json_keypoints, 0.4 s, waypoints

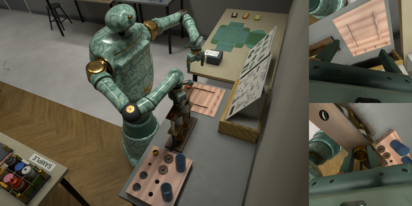R 416 -57 333, 0 0 -100, 92 -40 0, 32. L 329 347 295, 0 0 -100, 49 87 0, 100. Base. Camera 866 -772 1234, -46 53 -72, 82 56 -11
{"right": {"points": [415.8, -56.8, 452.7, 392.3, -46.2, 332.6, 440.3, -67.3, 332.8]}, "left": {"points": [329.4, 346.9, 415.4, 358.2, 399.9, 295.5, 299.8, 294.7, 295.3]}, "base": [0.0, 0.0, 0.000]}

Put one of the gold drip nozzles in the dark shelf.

{"right": {"points": [415.9, -56.8, 447.8, 406.3, -52.9, 327.8, 424.8, -60.8, 327.8]}, "left": {"points": [328.8, 346.9, 415.8, 357.7, 400.0, 295.9, 299.3, 294.8, 295.7]}, "base": [0.0, 0.1, 0.000]}
